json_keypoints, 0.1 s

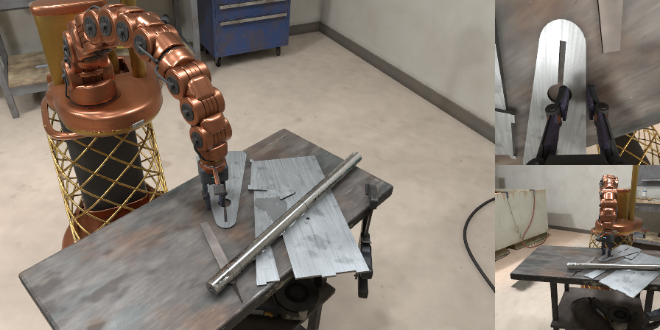R 654 218 808, 0 0 -100, -15 -99 0, 25. Camera 1507 -58 1612, -73 32 -60, 40 92 0
{"arm": {"points": [653.9, 218.4, 927.8, 657.3, 240.7, 807.7, 650.6, 195.9, 807.8]}}

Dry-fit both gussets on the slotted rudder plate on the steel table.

{"arm": {"points": [650.4, 218.0, 927.1, 652.9, 234.5, 807.1, 648.0, 201.3, 807.1]}}
